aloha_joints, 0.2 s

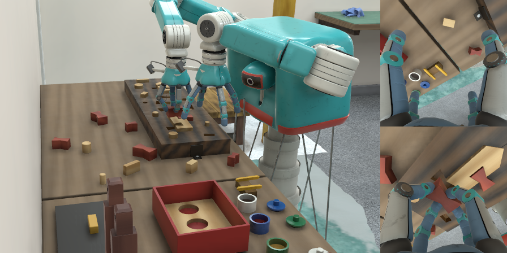R joints 119 22 -95 86 -63 74 87, 416 29 112, 0 -1 -100, -99 11 0, 40, tips 0 -26 122, 12 0 123, 0 27 122, -10 0 122. L joints 84 76 -55 114 -74 101 -31, 418 282 183, 0 0 -100, 0 -100 0, 126, tips 0 73 123, 73 0 123, 0 -73 123, -73 0 123. Torso joints 317. Base. Camera 938 1355 599, -37 -86 -36, -92 39 3
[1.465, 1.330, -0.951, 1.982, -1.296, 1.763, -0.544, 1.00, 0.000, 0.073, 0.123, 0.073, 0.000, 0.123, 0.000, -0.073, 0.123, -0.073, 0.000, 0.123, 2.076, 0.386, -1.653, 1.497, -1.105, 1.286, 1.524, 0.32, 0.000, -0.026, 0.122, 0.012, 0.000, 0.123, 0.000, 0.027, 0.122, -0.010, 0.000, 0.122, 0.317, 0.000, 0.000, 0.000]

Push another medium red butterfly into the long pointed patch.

[1.465, 1.330, -0.951, 1.982, -1.296, 1.763, -0.544, 1.00, 0.000, 0.073, 0.123, 0.073, 0.000, 0.123, 0.000, -0.073, 0.123, -0.073, 0.000, 0.123, 2.076, 0.387, -1.653, 1.500, -1.105, 1.285, 1.526, 0.20, 0.000, -0.001, 0.109, -0.021, 0.000, 0.096, 0.002, -0.007, 0.103, 0.021, 0.000, 0.098, 0.317, 0.000, 0.000, 0.000]
